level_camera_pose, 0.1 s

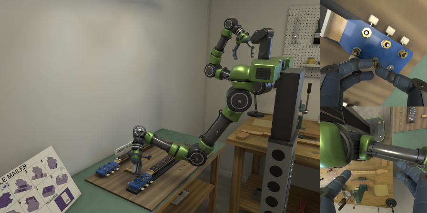R 556 125 1697, 12 98 -13, -81 17 56, 90, tips 0 -54 146, 12 53 147, -12 53 147. L -127 746 1240, -1 100 -6, -15 -6 -99, 2, tips 0 11 129, 12 -10 131, -12 -6 130. Base. Camera 1672, 0 27 96, 100 -1 0
R639531674512598487419517556090t500500500i500500500m500500500 L468687560499600494485494401002t500500500i500500500m500500500 B500500500

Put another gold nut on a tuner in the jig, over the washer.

R639531674512598487419517555090 L468689560499600494485494401000t500498499i500502499
